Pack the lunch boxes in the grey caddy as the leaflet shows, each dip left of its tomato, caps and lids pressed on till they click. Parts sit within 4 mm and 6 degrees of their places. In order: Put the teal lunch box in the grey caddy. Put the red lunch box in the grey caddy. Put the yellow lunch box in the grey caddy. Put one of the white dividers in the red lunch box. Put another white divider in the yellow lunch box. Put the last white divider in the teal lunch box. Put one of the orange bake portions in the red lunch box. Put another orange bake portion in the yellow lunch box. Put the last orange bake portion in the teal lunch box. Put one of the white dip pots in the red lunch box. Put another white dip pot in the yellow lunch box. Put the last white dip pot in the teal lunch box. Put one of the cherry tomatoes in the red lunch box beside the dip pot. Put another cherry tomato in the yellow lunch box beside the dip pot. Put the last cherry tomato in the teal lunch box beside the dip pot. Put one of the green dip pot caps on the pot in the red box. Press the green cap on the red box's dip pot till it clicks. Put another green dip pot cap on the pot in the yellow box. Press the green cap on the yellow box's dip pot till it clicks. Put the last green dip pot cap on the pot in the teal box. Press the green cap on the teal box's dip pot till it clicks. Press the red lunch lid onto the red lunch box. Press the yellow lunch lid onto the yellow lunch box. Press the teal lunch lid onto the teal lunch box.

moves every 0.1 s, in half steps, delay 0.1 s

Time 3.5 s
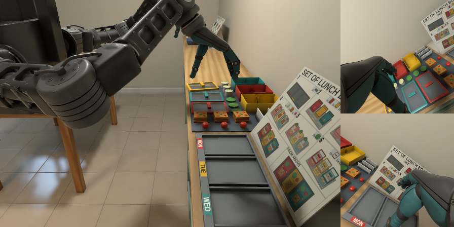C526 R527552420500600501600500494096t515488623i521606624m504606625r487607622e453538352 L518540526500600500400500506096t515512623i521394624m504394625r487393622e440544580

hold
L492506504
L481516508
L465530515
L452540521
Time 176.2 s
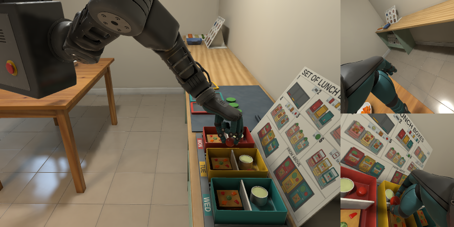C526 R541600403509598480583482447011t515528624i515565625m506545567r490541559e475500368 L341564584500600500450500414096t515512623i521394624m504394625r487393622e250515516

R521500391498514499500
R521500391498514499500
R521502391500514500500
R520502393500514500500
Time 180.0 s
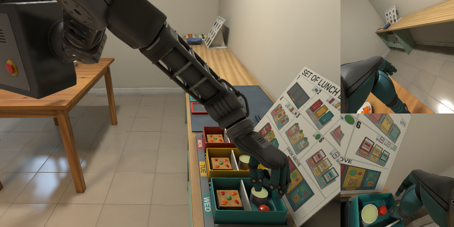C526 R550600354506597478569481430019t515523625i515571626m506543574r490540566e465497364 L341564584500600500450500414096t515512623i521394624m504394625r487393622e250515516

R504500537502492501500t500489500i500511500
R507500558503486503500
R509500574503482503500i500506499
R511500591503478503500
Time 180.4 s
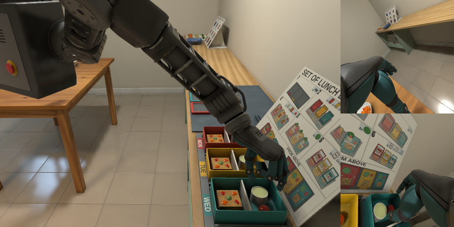C526 R552600363506598480574482435033t515514625i515581626m506543574r490540566e466497364 L341564584500600500450500414096t515512623i521394624m504394625r487393622e250515516

R512500603505474504500
R512500605506472505500
R512500605507470503500
R511500607506468502500
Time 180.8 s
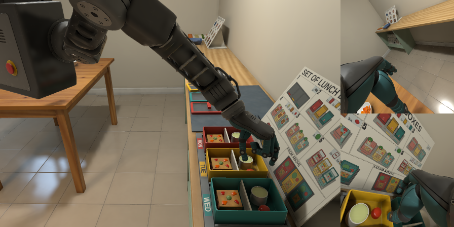C526 R554600385507599485586486450035t515512625i515581625m506543574r490540566e470498366 L341564584500600500450500414096t515512623i521394624m504394625r487393622e250515516

R513500608505468504500
R514500607506468505500
R514500607507466503500
R514500607507466503500
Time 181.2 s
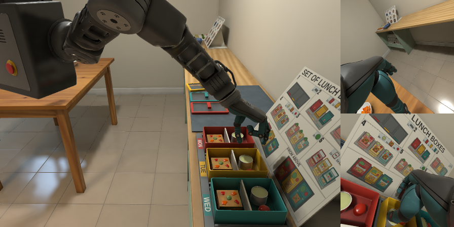C526 R557600408507599490595490472035t515512625i515581625m506543574r490540566e476500369 L341564584500600500450500414096t515512623i521394624m504394625r487393622e250515516

R514500607506466505500
R514500607506466505500
R514500607507464503500
R512500605507464503500
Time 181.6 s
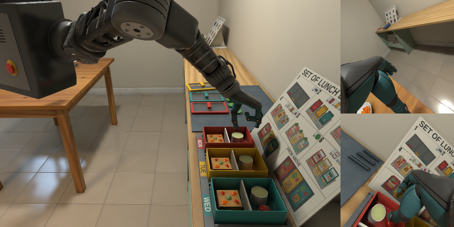C526 R561600432506600497600494497035t515512625i515581625m506543574r490540566e484504373 L341564584500600500450500414096t515512623i521394624m504394625r487393622e250515516

R512498605506464505500
R514500607506466505500
R515500608507466503500
R514500607507466503500
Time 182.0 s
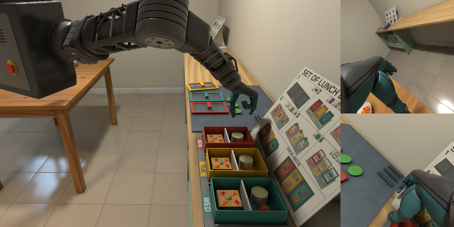C526 R564600455502600502597497523035t515512625i515581625m506543574r490540566e493510379 L341564584500600500450500414096t515512623i521394624m504394625r487393622e250515516

R514500607506466505500
R514500607506466505500
R514500607507466503500
R514500607507466503500
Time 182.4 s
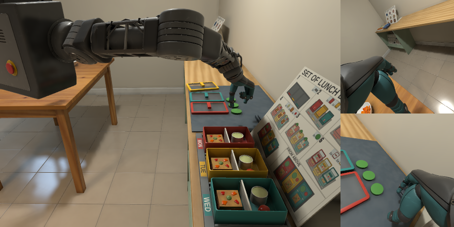C526 R567599479497600507588499547035t515512625i515581625m506543574r490540566e502521387 L341564584500600500450500414096t515512623i521394624m504394625r487393622e250515516

R513500608507468503500
R514500609506468502500
R515502608506470502500
R514510604505472504500e523556589
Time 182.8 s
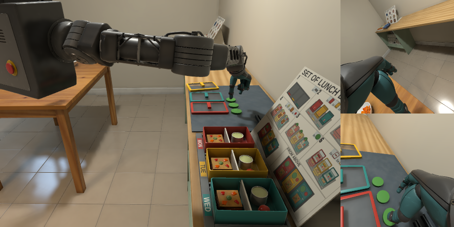C526 R570599502493599511574498567035t515512625i515581625m506543574r490540566e510534401 L341564584500600500450500414096t515512623i521394624m504394625r487393622e250515516

R512518600505472504500e518546595
R510528586504476501500e509544584
R508538566503482500500e504542575
R504538542503486500500e500530554
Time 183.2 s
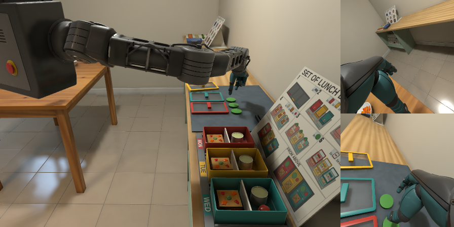C526 R572604522488598512560498580035t515512625i515581625m506543574r490540566e514545420 L341564584500600500450500414096t515512623i521394624m504394625r487393622e250515516

R503530525503490500500
R502518510
hold
hold
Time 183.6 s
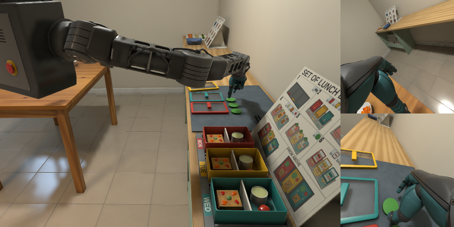C526 R573609527487598513556497583035t515512625i515581625m506543574r490540566e513550429 L341564584500600500450500414096t515512623i521394624m504394625r487393622e250515516

R501500498
R501502498
R497510497
R493518499500498500500
R496526499
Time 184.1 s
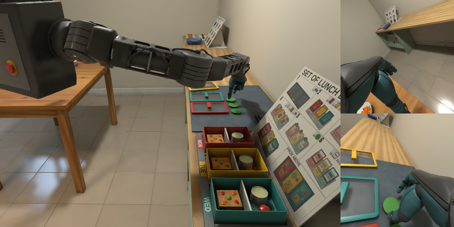C526 R572611527487598513556497583035t515512625i515581625m506543574r490540566e513551429 L341564584500600500450500414096t515512623i521394624m504394625r487393622e250515516

R497528500
R500524500
R500516500
R500508500
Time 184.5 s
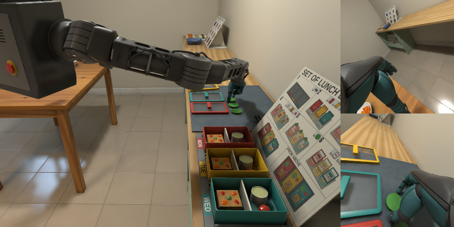C526 R572616527487598513555497583035t515512625i515581625m506543574r490540566e513553429 L341564584500600500450500414096t515512623i521394624m504394625r487393622e250515516

hold
hold
Rt499507500i499495500
hold
Ri500495500
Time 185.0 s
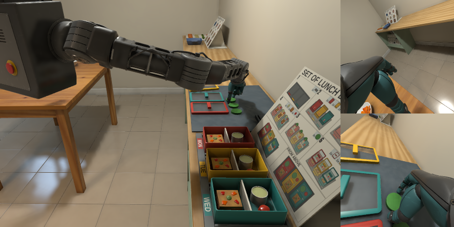C526 R572616527487598513555497583032t515514625i515579625m506543574r490540566e513553430 L341564584500600500450500414096t515512623i521394624m504394625r487393622e250515516

R499504502502500501500t500505500i501495500
Rt500505500i500495500
Rt500502500i500499500
Rt500505499i500497500m500500498r500500498
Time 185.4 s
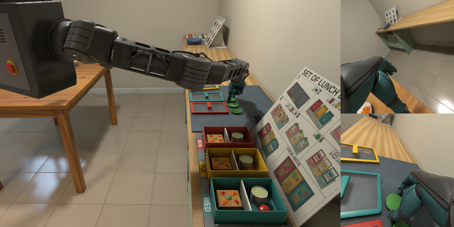C526 R572616527486598513555497583028t515516625i515575625m506543574r490540566e513553430 L341564584500600500450500414096t515512623i521394624m504394625r487393622e250515516

R498502499m500500497r500500497
Rt501506499i501496499m500500497
Ri501495499m500500497r500500497
R499500502r500501498
R499492502m500500498r500501498
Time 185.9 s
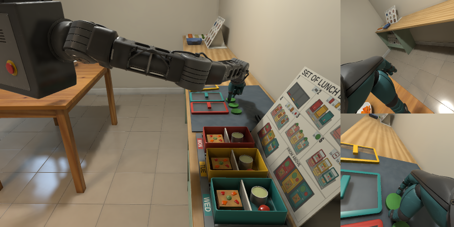C526 R572616527486598513555497583027t515517624i515575625m507543570r490540563e513553430 L341564584500600500450500414096t515512623i521394624m504394625r487393622e250515516

R500484500
R503478500
R502480501
R499486502
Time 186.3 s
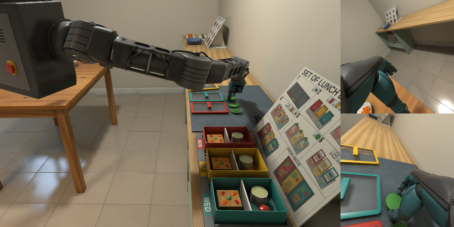C526 R572614527486598513555497583027t515517624i515575625m507543568r490541561e513552429 L341564584500600500450500414096t515512623i521394624m504394625r487393622e250515516

hold
hold
R501500498
R501498498
R501484496
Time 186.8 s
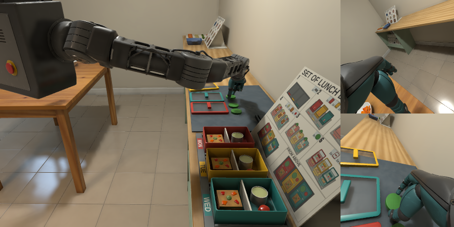C526 R572612527486598513555496584027t515518624i515575625m507543568r490541561e513551429 L341564584500600500450500414096t515512623i521394624m504394625r487393622e250515516

R499470489
R496460471498504499500
R492458450498506499500
R488464426500508500500
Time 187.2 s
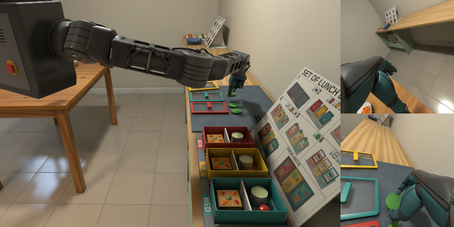C526 R572608525486598513555496583027t515518624i515575625m507543568r490541561e514549424 L341564584500600500450500414096t515512623i521394624m504394625r487393622e250515516

R486472409502508501500
R484484399500510503500
R481492397499512502500
R481496397500512500500
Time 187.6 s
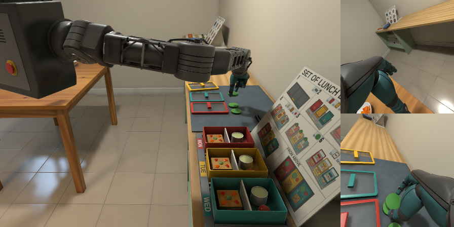C526 R569600505488598514561496579027t515518624i515575625m507543568r490541561e511538405 L341564584500600500450500414096t515512623i521394624m504394625r487393622e250515516

R484498396500512500500
R484500396500512503500e462432439
R482500398500512503500e457438442
R482500395500512500500e455444448
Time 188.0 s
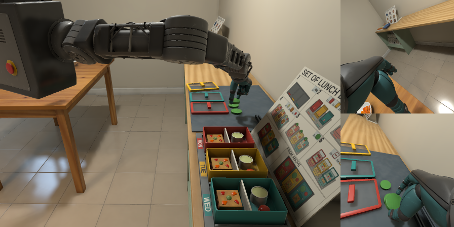C526 R564600483489598515568496573027t515518624i515575625m507543568r490541561e504522390 L341564584500600500450500414096t515512623i521394624m504394625r487393622e250515516

R482500395500512500500
R482500398500512500500
R484500399500510500500
R484500399499510502500
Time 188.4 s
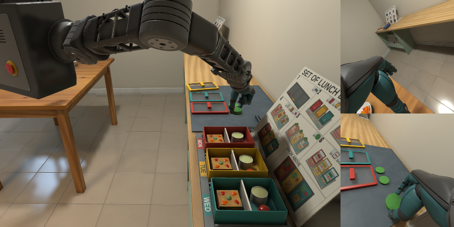C526 R561599461491598516575496566027t515518624i515575625m507543568r490541561e493511379 L341564584500600500450500414096t515512623i521394624m504394625r487393622e250515516

R483500404499510502500
R484504415500508500500
R487508430500506500500
R492512450
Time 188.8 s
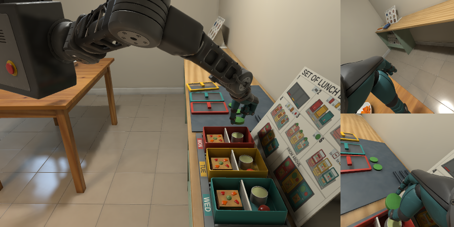C526 R557600440493598517579496561027t515518624i515575625m507543568r490541561e481508369 L341564584500600500450500414096t515512623i521394624m504394625r487393622e250515516

R497516469499502502500
R499512486
hold
hold
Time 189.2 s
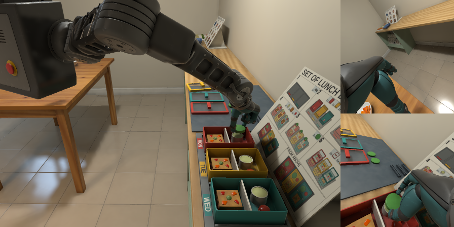C526 R556603432492598516581496559027t515518624i515575625m507543568r490541561e477510366 L341564584500600500450500414096t515512623i521394624m504394625r487393622e250515516

R503500497509498505500
R507502495517496511500
R508502493521494515500
R505504497520494514500
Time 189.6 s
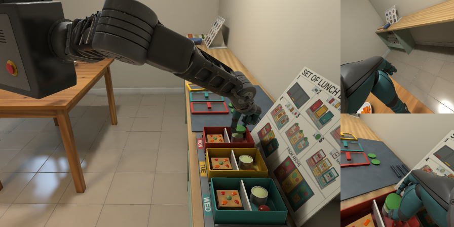C526 R556603432490597521580496559027t515518624i515575625m507543568r490541561e476516363 L341564584500600500449500414096t515512623i521394624m504394625r487393622e250515516

R504510498512496507500
R501516498
R500516500
R500516500500500500500
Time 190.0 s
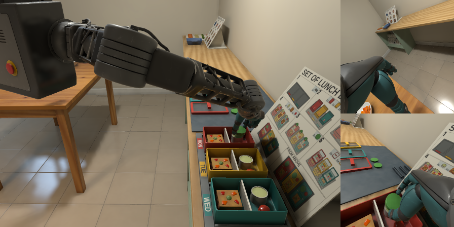C526 R557605432482593531578495562027t515518624i515575625m507543568r490541561e476525362 L341564584500600500450500414096t515512623i521394624m504394625r487393622e250515516

R500512500501492498500
R500508500501488498500
R497504503500500500500
R495502506497514500500
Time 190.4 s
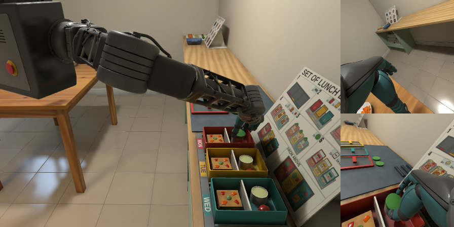C526 R556607432481593531575494565027t515518624i515575625m507543568r490541561e476528362 L341564584500600500450500414096t515512623i521394624m504394625r487393622e250515516

R493502505491516495500
R496504505483512489500
R496504505480510486500
R495504506480508486500
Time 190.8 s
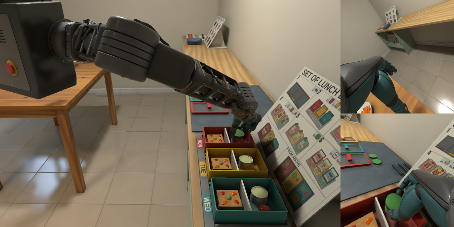C526 R556608432487596526581495558027t515518624i515575625m507543568r490541561e477520363 L341564584500600500450500414096t515512623i521394624m504394625r487393622e250515516

R496504502488496490500
R500502497495484496500
R501500496500486500500
R500502497i500497500
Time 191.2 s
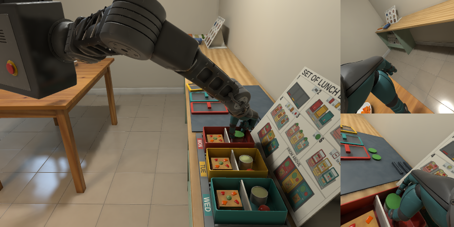C526 R556609433493598516579495561025t516519624i516573625m507543568r490541561e479514366 L341564584500600500450500414096t515512623i521394624m504394625r487393622e250515516

Rt500503500i500497500
R500502500
hold
R500500500t500502500i500499500m500500501r500500501
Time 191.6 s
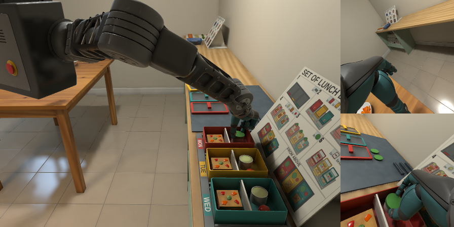C526 R556609432493598517578495563023t516520624i515572625m507543568r490541561e479516365 L341564584500600500450500414096t515512623i521394624m504394625r487393622e250515516

Rt499498500i499503500m500500504r500499503
R500500500t499496500i499506500m500500506r500499505
R500498500t499495500i500506500
R500494500t500497500i500505500
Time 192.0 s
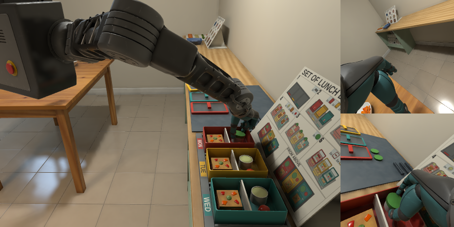C526 R556609432493598517578495563027t515517624i515576625m507543573r490540565e479516365 L341564584500600500450500414096t515512623i521394624m504394625r487393622e250515516

R500492500i500502500
R500490500
R500488500i500499500
R500492500
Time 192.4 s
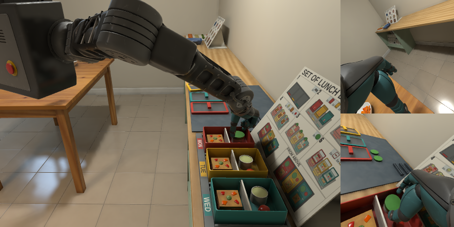C526 R556607432493598517578495563031t515515624i515579625m507543574r490540566e478515365 L341564584500600500450500414096t515512623i521394624m504394625r487393622e250515516

R500496500
hold
R500500500
R500502500500502497500t500506500i500494500
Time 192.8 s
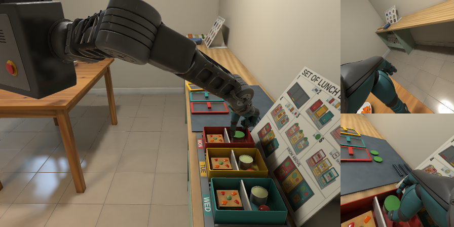C526 R556606432493598517578495563031t515515624i515578625m507543574r490540566e478514365 L341564584500600500450500414096t515512623i521394624m504394625r487393622e250515516

R500502500495502496500t500512500i500488500
R499502502489500494500t500502500i500498500e512466517
R499502504485500493500t500504499i501496499m500500498r500500498
R499502504485500493500t500503500i500496500m499500500r500500501
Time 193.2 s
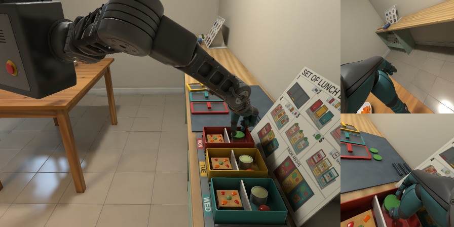C526 R556606432496599511578496562021t515522624i515572625m507543574r490540566e479510367 L341564584500600500450500414096t515512623i521394624m504394625r487393622e250515516

R502502501486502491500t500503500i500496500r500500501e528440548
R499502504488502493500t500503500i500497500m500500501
R495504506
R496504505t500503499i500497499m500500498r500500498e507494511
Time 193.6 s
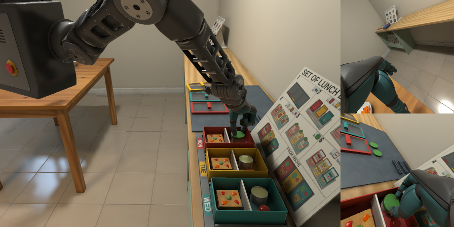C526 R556607433501600502578498562015t515525624i515568625m506543574r490540566e485497378 L341564584500600500450500414096t515512623i521394624m504394625r487393622e250515517

R497510497500500500500t500501500i500499500m500501500r500500499e501510493
R494518498t500502500i500498500m500500498r500500498e506508499
R494520498m500500497r500500497e503518493
R490526497e496532479
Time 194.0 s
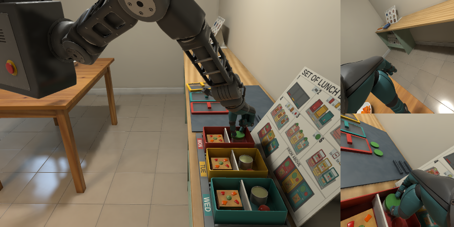C526 R556608434502600502578497562013t515526624i516565624m506543572r490541564e487496380 L341564584500600500450500414096t515512623i521394624m504394625r487393622e250515516

R487530494m500500497r500501497e496536476
R485534496e500532482
R485534496e503526490
R485532493e507518498
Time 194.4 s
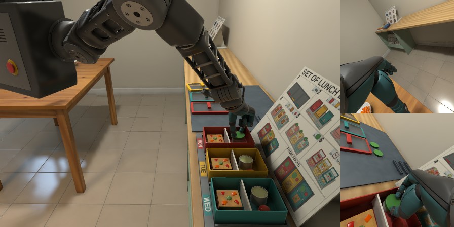C526 R556608434503600503578496562013t515526624i515564624m506543569r490541561e485500376 L342564584500600500450500414096t515512623i521394624m504394625r487393622e250515516

R488526493e509504508
R491518495e513490519
R494510495e516478528
R498502496e518466541
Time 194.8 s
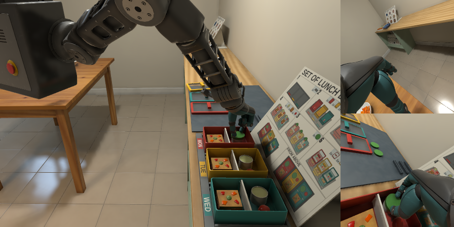C526 R555608434502600502578497562012t515527624i515566624m506543569r490542561e486498377 L342564584500600500450500414096t515512623i521394624m504394625r487393622e250515516

R499496494t500502500i500497500e521454556
R500492497t500502500e523450567
R502492501t500502500e517466549
Rt500498501i500502501m500500503r500499505e506488521
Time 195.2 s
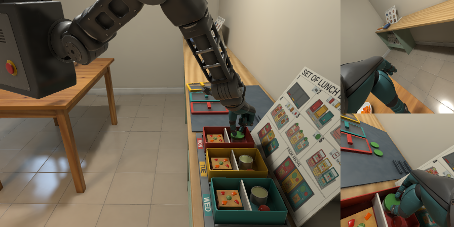C526 R555607433501600502578498562009t515529624i515564625m506543569r490542561e490489388 L341564584500600500450500414096t515512623i521394624m504394625r487393622e250515516

hold
Rt500498500
Rm500500502
Rm500500502
